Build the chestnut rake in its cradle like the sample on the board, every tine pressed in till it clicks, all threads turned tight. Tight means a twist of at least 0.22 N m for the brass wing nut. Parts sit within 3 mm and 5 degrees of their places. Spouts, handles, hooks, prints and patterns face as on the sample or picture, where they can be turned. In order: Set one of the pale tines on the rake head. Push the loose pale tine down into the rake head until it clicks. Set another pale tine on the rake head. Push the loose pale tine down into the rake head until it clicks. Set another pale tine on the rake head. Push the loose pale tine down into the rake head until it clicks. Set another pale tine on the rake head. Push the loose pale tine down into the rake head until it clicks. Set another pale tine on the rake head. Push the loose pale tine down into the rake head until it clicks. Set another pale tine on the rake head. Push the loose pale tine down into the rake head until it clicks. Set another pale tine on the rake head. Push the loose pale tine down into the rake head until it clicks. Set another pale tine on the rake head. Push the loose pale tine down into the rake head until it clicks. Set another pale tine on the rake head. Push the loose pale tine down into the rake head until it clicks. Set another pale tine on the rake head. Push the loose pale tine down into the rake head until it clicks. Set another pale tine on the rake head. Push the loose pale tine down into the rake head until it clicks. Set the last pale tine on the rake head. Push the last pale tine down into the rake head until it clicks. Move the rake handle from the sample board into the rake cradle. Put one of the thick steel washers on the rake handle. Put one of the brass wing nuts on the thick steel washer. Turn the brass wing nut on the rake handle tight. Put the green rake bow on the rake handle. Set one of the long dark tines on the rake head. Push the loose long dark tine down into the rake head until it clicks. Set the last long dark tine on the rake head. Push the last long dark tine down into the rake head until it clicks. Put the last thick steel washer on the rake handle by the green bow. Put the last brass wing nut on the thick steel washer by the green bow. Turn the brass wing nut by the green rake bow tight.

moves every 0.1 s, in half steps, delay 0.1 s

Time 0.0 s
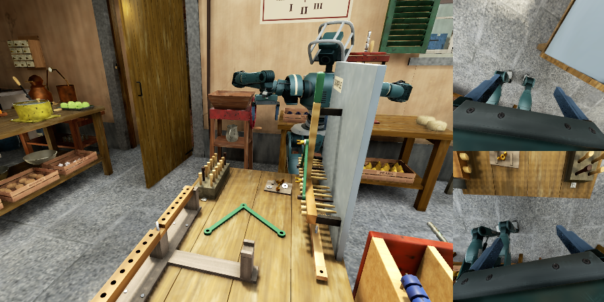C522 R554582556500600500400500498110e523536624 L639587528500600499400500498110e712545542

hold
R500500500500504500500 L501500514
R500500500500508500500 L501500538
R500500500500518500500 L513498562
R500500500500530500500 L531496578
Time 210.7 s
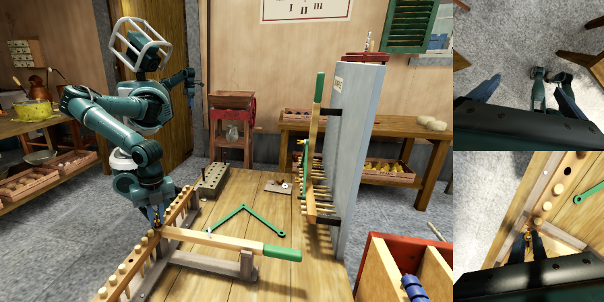C522 R454617391500600500589500545015e394535427 L445581636501600500529500404110e392552684

R500504500500502500500
hold
hold
R500504500500500500512
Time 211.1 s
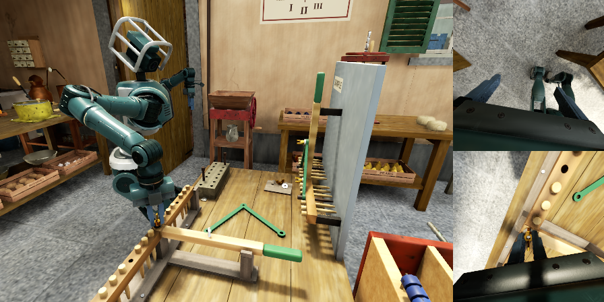C522 R454617391500600500590500545015e394535427 L445581636501600500529500404110e392552684

hold
hold
hold
R500498500500500500525
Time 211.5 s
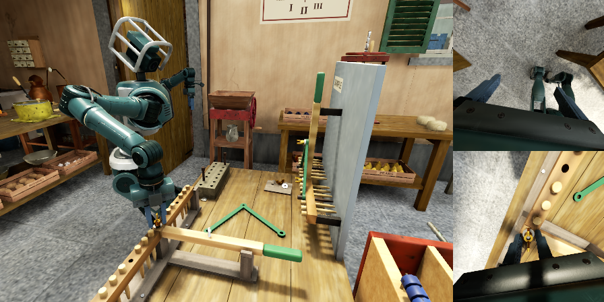C522 R455617391500600500590500545027e394535427 L445581636501600500529500404110e392552684

R500490500
R501484502
R506482504
R510486509500498500500e500500500
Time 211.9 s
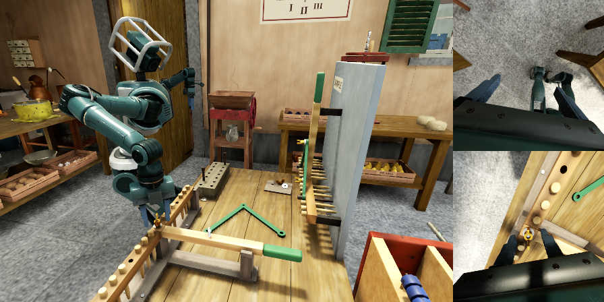C522 R455615391500600500590500545052e393534427 L445581636501600500529500404110e392552684

R506494528500486500500e491498504
R501498546500474500500e482496508
R508500547500468500500e487498506
R520500535500466500500
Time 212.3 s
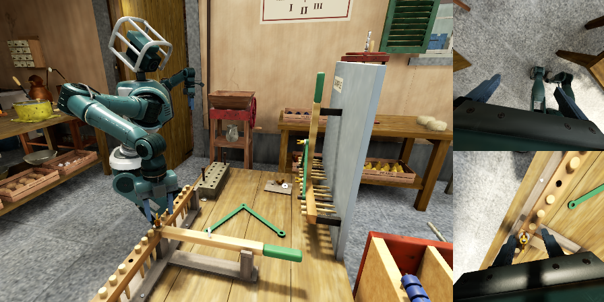C522 R456614398500600500583500556052e391534428 L445580636501600500529500404110e392552684

R532502512500466500500
R539502494502466499500
R535500476502466499500
R526500464500466500500
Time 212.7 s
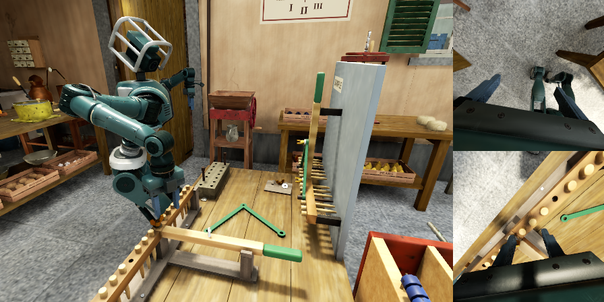C522 R461614400499600500567500574053e396535426 L445581636501600500529500404110e392552684

R512502462498464496500
R487504466499464498500
R460500483499466498500e467506510
R444498496499466498500e453504517
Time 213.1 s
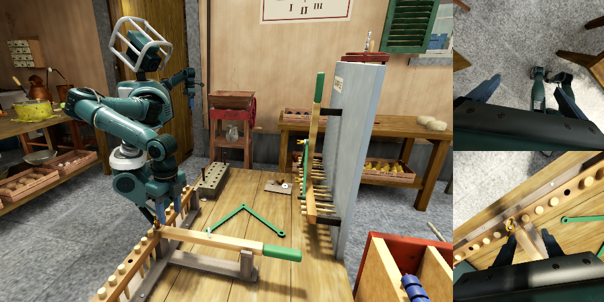C522 R462614393500600500546500589052e395537425 L445581636501600500529500404110e392552684

R441500515500466500500e447496523
R447502528499468503500e452490526
R467502539499468503500e465494520
R491500539500466500500
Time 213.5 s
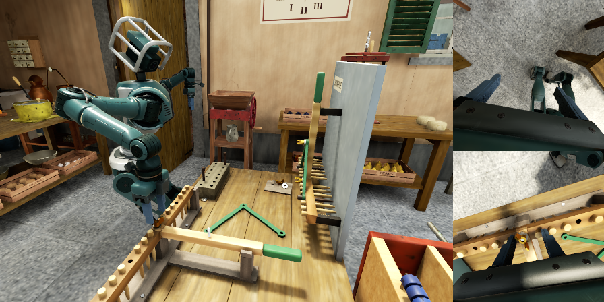C522 R450614398500600499520501598053e386536430 L445581636501600500529500404110e392552684

R516500530502466499500
R534500522502466499500
R543500507500468500500
R542502490500466500500
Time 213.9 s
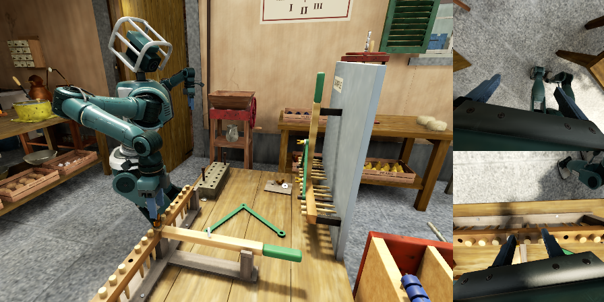C522 R454614402500600500499500600053e388537429 L445581636501600500529500404110e392552684

R530500474502466499500
R509500465502466499500
R484500459499466498500
R461502461497466499500e479510507
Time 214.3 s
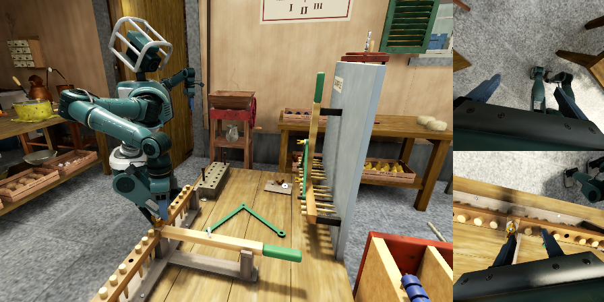C522 R458614397500600501474499596052e391539427 L445581636501600500529500404110e392552684

R447500473498468501500e464510514
R442500487500468500500
R452502506500468500500
R467502524500466500500
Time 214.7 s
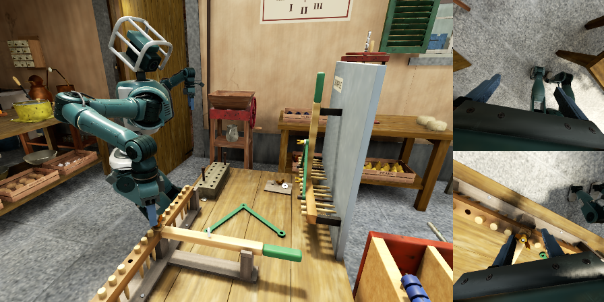C522 R447614392501600500451500587053e383540430 L445580636501600500529500404110e392552684

R489500535501466502500
R508500538501468502500
R527500532500468500500
R538500522502466499500
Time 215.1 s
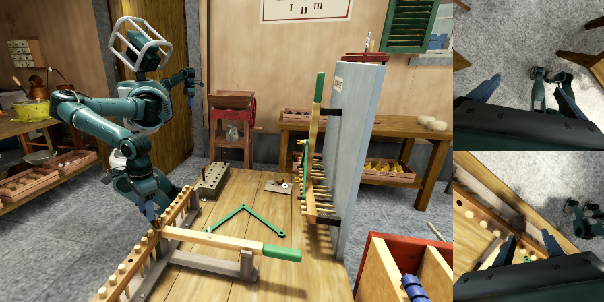C522 R446614398500600499432500573053e381539432 L445581636501600500529500404110e392552684

R540500502502464499500e527514482
R530502478500466500500e527518482
R514502459500466500500
R498500446500466500500
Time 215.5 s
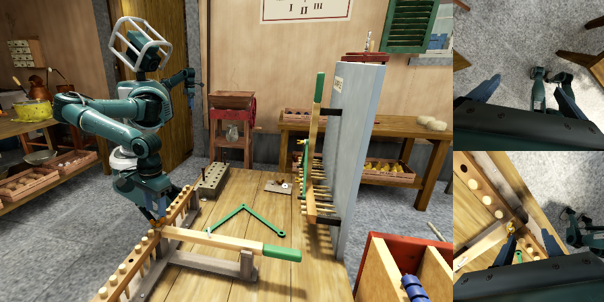C522 R452615398500600500415500553052e387542428 L445581636501600500529500404110e392552684

R480500445499468498500
R466500452499468498500
R458500470500468500500
R461502495500470500500
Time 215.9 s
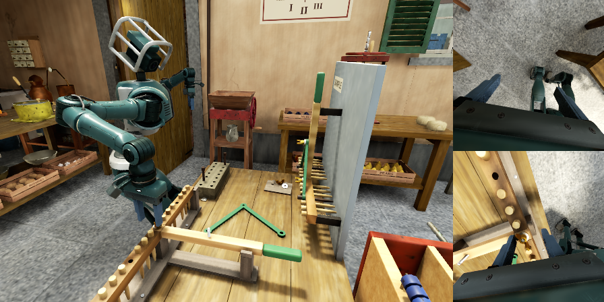C522 R448615388501600501405500531053e386543429 L445581636501600500529500404110e392552684

R470502522498480501500
R479500542e466494522
R488490536e478498514
R497482517e490498507
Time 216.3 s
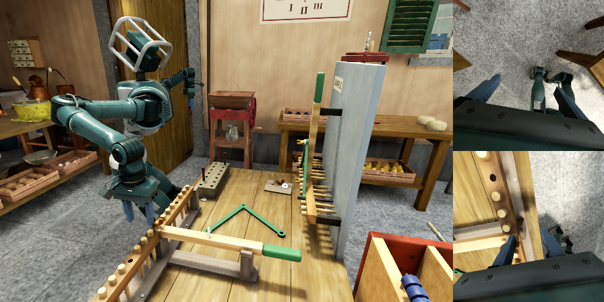C522 R442615392500600499402500519052e380542432 L445581636501600500529500404110e392552684

R513482501e507492497
R531486495e525492487
R557492490e545502473
R567498488
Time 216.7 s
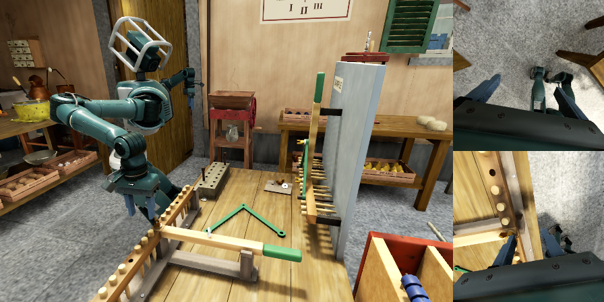C522 R446611392500600500402500519052e384542430 L445581636501600500529500404110e392552684

R548502490
hold
hold
hold
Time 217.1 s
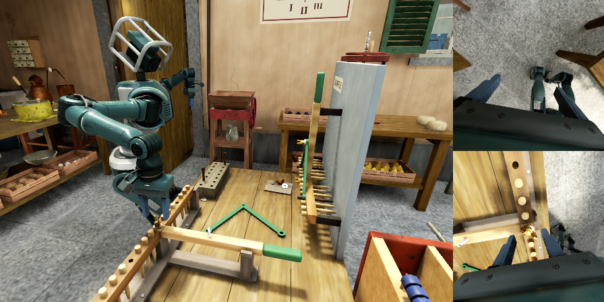C522 R454611391500600500402500519052e389542427 L445581636501600500529500404110e392552684

hold
R500506500500484500470
R500514500500468500500
R502518499500462500500
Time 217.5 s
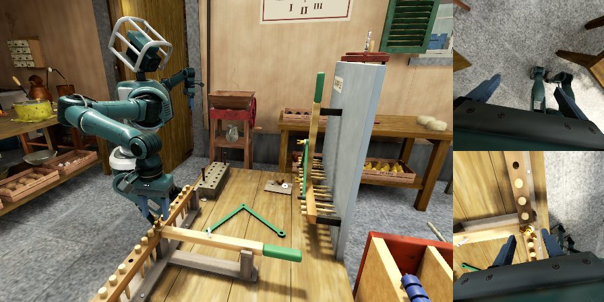C522 R454612391500600500401500512046e389543427 L445581636501600500529500404110e392552684

R502516499500472500500
R500508500500518500500
R500502500500568500500e500500500
R500500500500596500500
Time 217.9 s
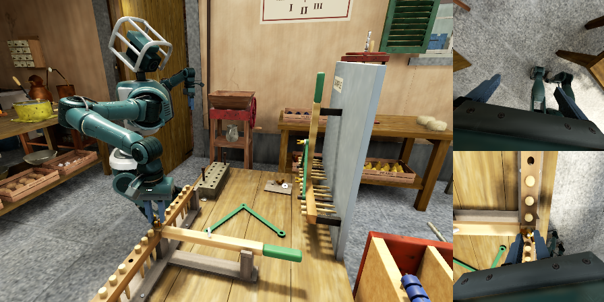C522 R454615391500600500401500511023e390543427 L445581636501600500529500404110e392552684

R500500500500606500500
R500500500500608500500e503490501
R500500500500610500500
R500500500500610500500
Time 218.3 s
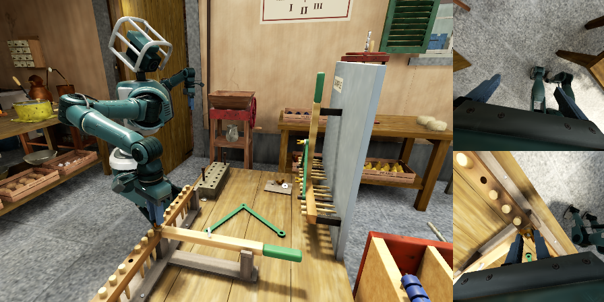C522 R454615391500600500436500577023e391541427 L445581636501600500529500404110e392552684

R500498500500608500500e503488501
R500498500500608500500
R500500500500606500500
R500500500500600500500e504490500
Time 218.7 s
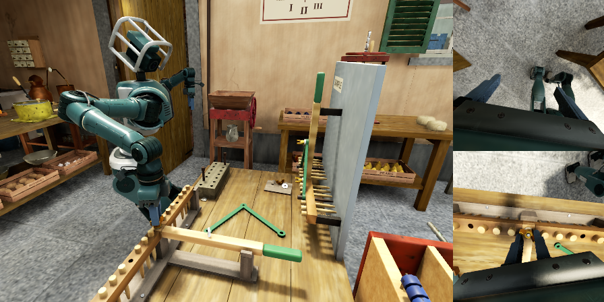C522 R454615391500600500520500598023e392538427 L445581636501600500529500404110e392552684

R500500500500590500500
R500500500500574500500
R500500500498558501500
R500500500500534500500
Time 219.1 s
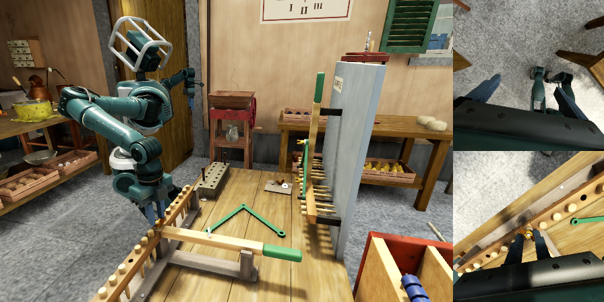C522 R454615391500600500565500576023e393535427 L445581636501600500529500404110e392552684

hold
hold
R500500500500514500500
R500500500500528500500
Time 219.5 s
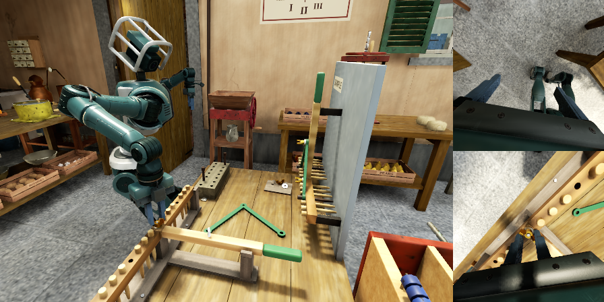C522 R454615391500600500573500569024e393535427 L445581636501600500529500404110e392552684

R500500500500532500500
R500500500500532500500e500500500
R500500500500522500500
hold
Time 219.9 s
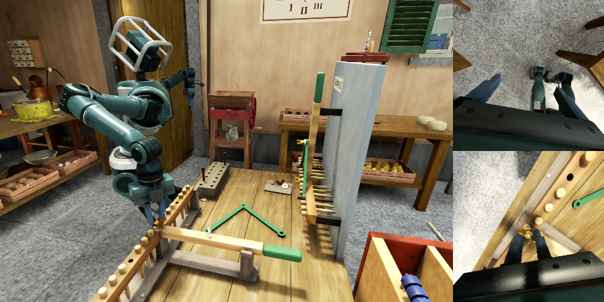C522 R454615391500600500585500552025e393534427 L445581636501600500529500404110e392552684

hold
R500500500500504500510
hold
hold
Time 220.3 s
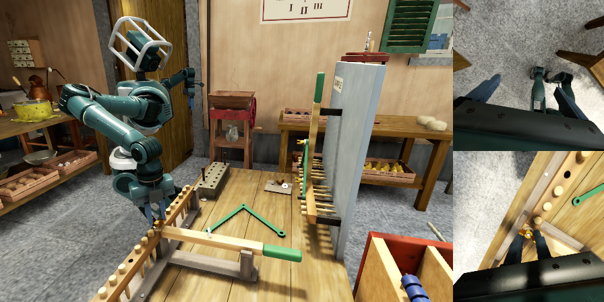C522 R454615391500600500586500551031e393534427 L445581636501600500529500404110e392552684

hold
R500496500
R502474499500498500500
R504454505500492500506
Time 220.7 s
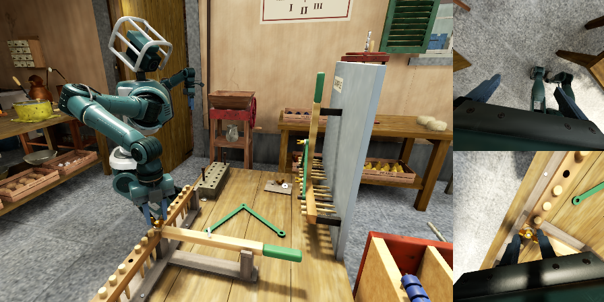C522 R454614391500600500586500550035e393534427 L445581636501600500529500404110e392552684

R517452519500480500500
R533462531500470500500
R546480539500464500500
R547494543500464500500e520506491
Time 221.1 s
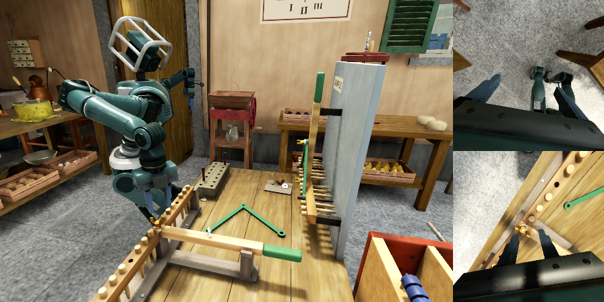C522 R459605395501600500577500564041e394531428 L445581636501600500529500404110e392552684

R548500544500464500500e521512488
R546500545500464500500
R545500543500462500500
R547502543500462500500
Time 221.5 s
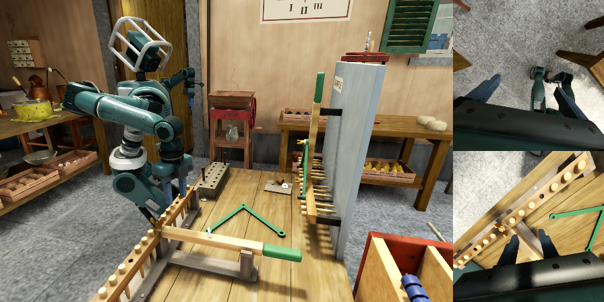C522 R469605405500600500557500582041e399533425 L445580636501600500529500404110e392552684

R547502543500464500500
R548500544500464500500
R546500545500464500500
R546500545500462500500
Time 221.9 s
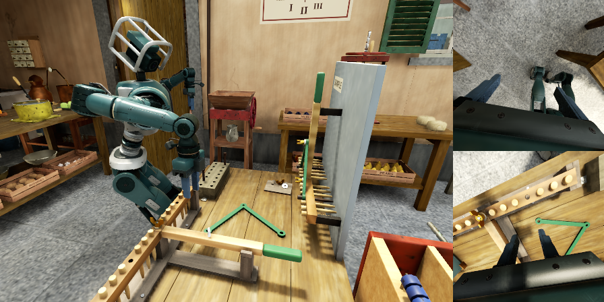C522 R481605416500600500529500596041e407534423 L445581636501600500529500404110e392552684

R547500543500462500500e541520488
R547500543500464500500e541524488
R547500543500464500500
R547500543500464500500
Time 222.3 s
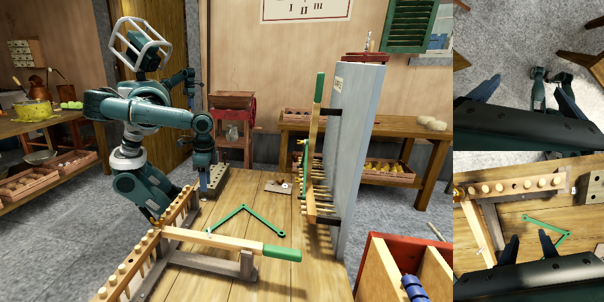C522 R491605425500600500501500600041e416539421 L445580636501600500529500404110e392552684

R545500543500464500500
R548500544502464499500
R545502543502464499500
R545506541500462500500
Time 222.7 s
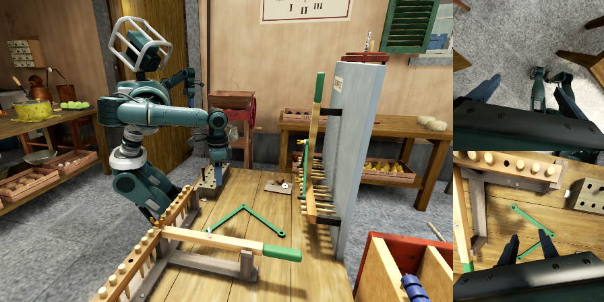C522 R501605434500600500474500597041e427543420 L445581636501600500529500404110e392552684

R542514540500462500500
R541524539500464500500
R536540532500464500500
R530554528500464500500
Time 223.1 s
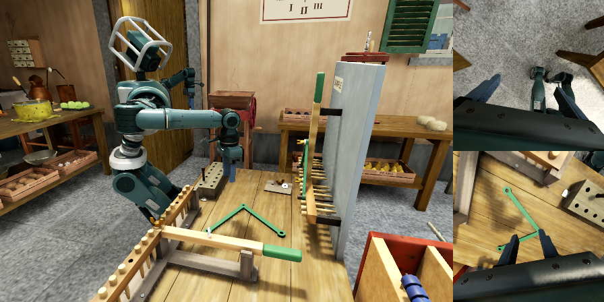C522 R508608442500600500452500588041e437548421 L445581636501600500529500404110e392552684

R522570519500468500500
R511582510500472500500
R506588504499476498500
R502586499499480498500
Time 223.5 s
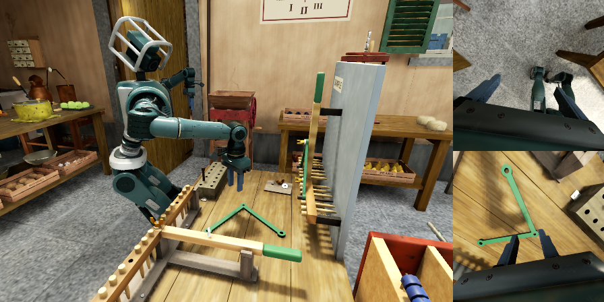C522 R512627445500600500431500573041e443552422 L445581636501600500529500404110e392552684

R500576500500484500500
R500560500500486500500
R500534500
hold
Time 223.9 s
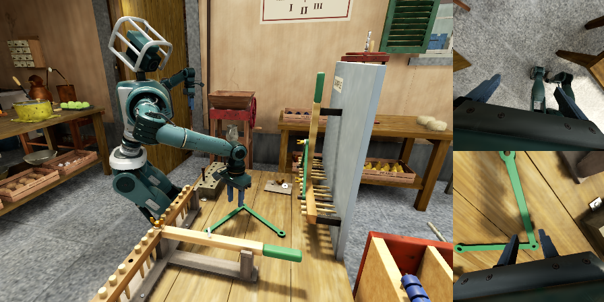C522 R512639445500600500425500566041e446556423 L445581636501600500529500404110e392552684

hold
hold
hold
R497518497500498500500
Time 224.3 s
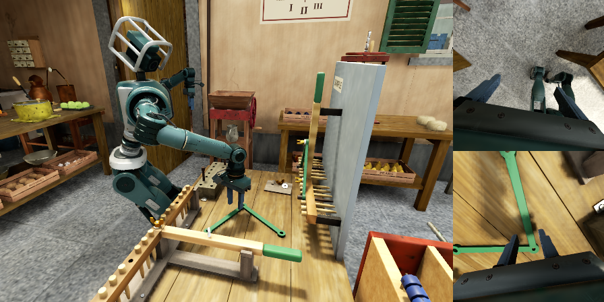C522 R512639445500600500425500566041e446555423 L445581636501600500529500404110e392552684

R493536494
R495538493
R497528497
R497514499
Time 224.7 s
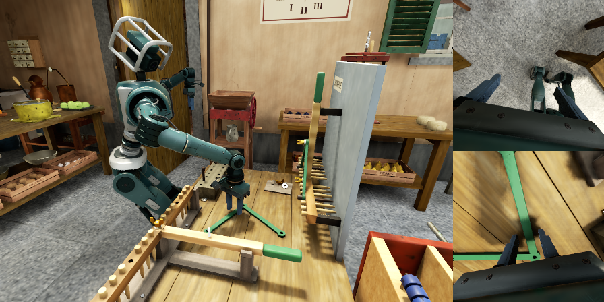C522 R511647445500600500424500565041e447557423 L445581636501600500529500404110e392552684

R500504500
hold
R500500500500500500460
hold
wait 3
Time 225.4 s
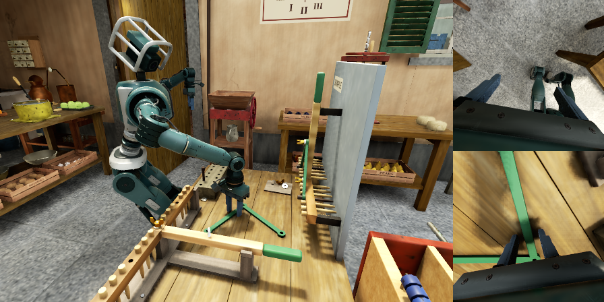C522 R511647444500600500424500565032e448557423 L445581636501600500529500404110e392552684

hold
hold
hold
R500496500
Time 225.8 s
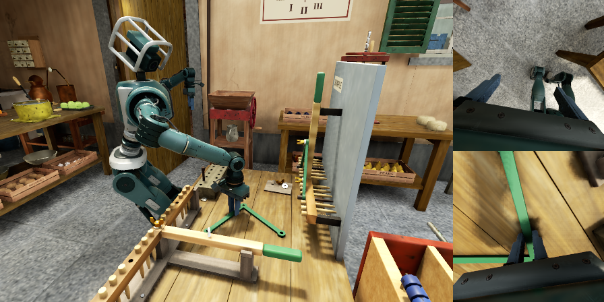C522 R511647444500600500424500565017e448557423 L445581636501600500529500404110e392552684

R500474500
R502446499
R501416502
R499396503
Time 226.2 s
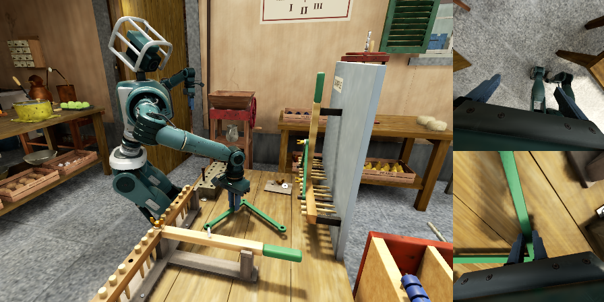C522 R511636444500600500424500565017e445554422 L445581636501600500529500404110e392552684

R499388498500502500500
R497390493500506500500e473486492
R487404482500516500500
R481422471503528501500
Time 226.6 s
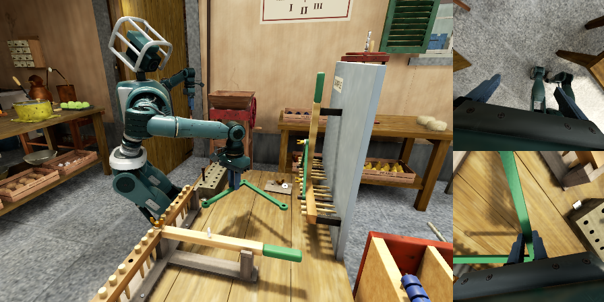C522 R510614443501600500428501569017e438549421 L445581636501600500529500404110e392552684

R479446461501536502500
R478468460500538500500
R476482460500538500500
R475490459500538500500
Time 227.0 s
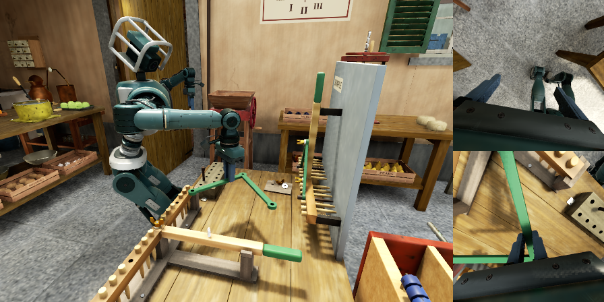C522 R505605433500600501452500588017e431545420 L445581636501600500529500404110e392552684

R477496458498538501500
R477498458498536501500
R478500460500538500500
R476500460500538500500
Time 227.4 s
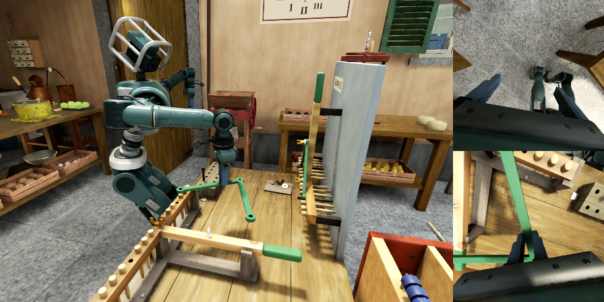C522 R500604425500600500476500597017e425542420 L445581636501600500529500404110e392552684

R476500460500536500500
R477498458499538498500
R475500459500538500500e477492502
R475500459498538501500e478498501
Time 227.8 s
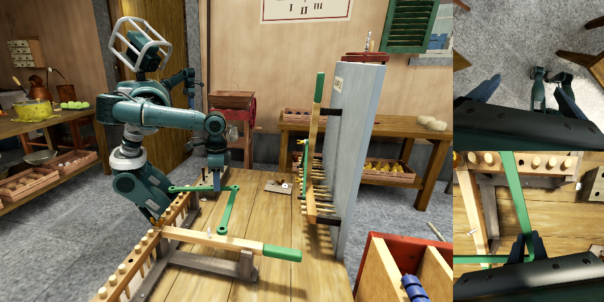C522 R494605416500600500507500600017e420539420 L445581636501600500529500404110e392552684

R477500458498538501500
R476500460500538500500
R476500460500538500500
R476498460500536500500
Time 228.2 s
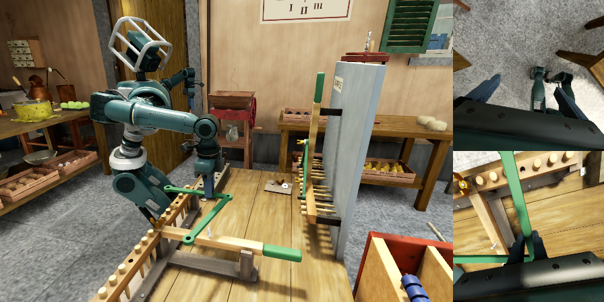C522 R490605408500600500532500595017e417538421 L445581636501600500529500404110e392552684

R477500458500536500500
R475500459498538501500
R476502460498538501500
R478504460500538500500
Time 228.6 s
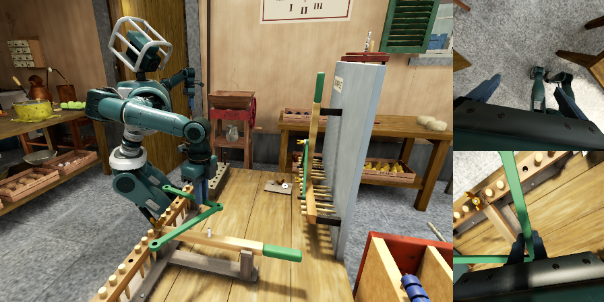C522 R484605398500600500559500580017e414536422 L445581636501600500529500404110e392552684

R475510459500538500500
R476514460500536500500
R481522467498530501500
R487530475498522501500e499510498
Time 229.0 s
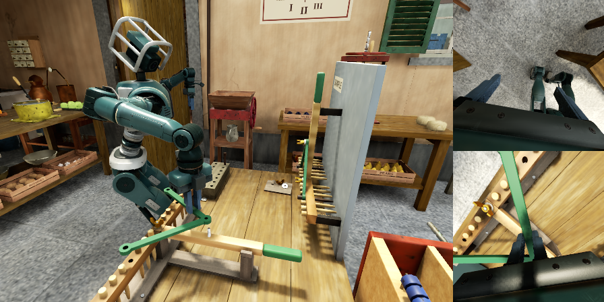C522 R480609390500600500577500563017e414536422 L445581636501600500529500404110e392552684

R493522488500512500500
hold
hold
R500500500
hold
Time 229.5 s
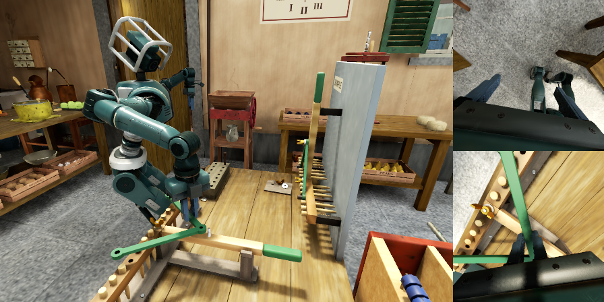C522 R479611389500600500579500561017e414537421 L445581636501600500529500404110e392552684

R500500500
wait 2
R508500508
R515502513
R519504518
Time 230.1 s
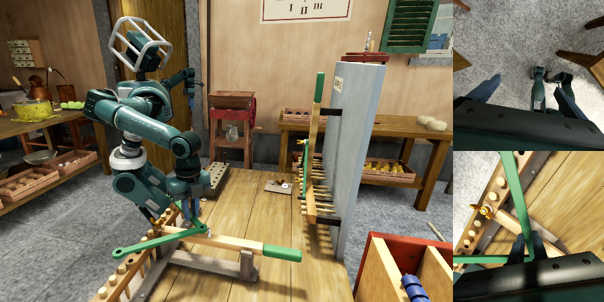C522 R481611391500600500579500561017e414537421 L445581636501600500529500404110e392552684

R518504516
R514504511500498500500
R510506507
R503506503
